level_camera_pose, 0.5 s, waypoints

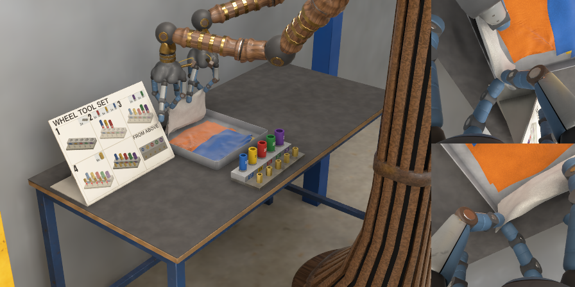R -52 1019 2371, 0 100 0, -89 0 46, 0, tips 0 -10 175, 116 0 177, 0 8 174, -115 0 177. L -176 1021 2217, 0 100 0, 98 0 -20, 0, tips 0 9 176, 116 0 177, 0 -10 174, -116 0 177. Base. Camera 1166, 0 47 88, 100 0 0
R487755843500600500411500546000t500500500i500500500m500500500r500500500 L456755804500600500598500480000t500500500i500500500m500500500r500500500 B500500500

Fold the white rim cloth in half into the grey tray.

R491759839500600500411500545000t500516489i500500499m500476482 L460760801500600500597500475000t500483488m500524483r501500500
